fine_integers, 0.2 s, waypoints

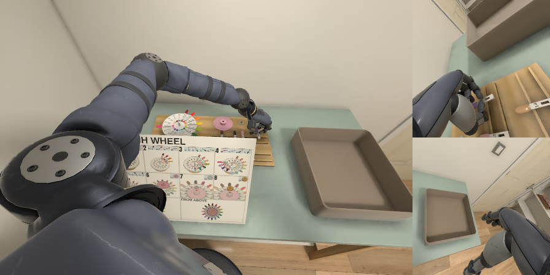R 475 -183 417, 0 0 -100, 100 0 0, 96, tips 15 -12 123, 21 106 124, 4 106 125, -13 107 122, -28 104 102. L 627 226 43, 2 -1 -100, -78 62 -2, 0, tips 17 -35 106, 19 -55 108, 6 -44 70, -10 -40 63, -22 -39 56. Base. Head 43 51. Camera 106 51 646, 46 42 -78, 68 -74 0
47515,-18263,41679,-22221,-22197,13,9600,1493,-1203,12306,2112,10565,12424,394,10633,12532,-1255,10669,12163,-2814,10437,10222,62719,22647,4302,-13634,28164,-247,0,1706,-3533,10576,1866,-5545,10767,613,-4359,7027,-991,-4046,6256,-2159,-3943,5645,0,0,0,7419,8967

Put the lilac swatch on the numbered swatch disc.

47482,-18285,41702,-22226,-22195,6,9600,1492,-1200,12307,2112,10562,12425,393,10631,12533,-1256,10666,12164,-2814,10434,10224,60693,24711,5184,-15604,27208,-272,27,1720,-3733,10481,1862,-5410,10686,596,-4345,7062,-1001,-4007,6252,-2109,-3933,5720,0,2,0,7404,8961
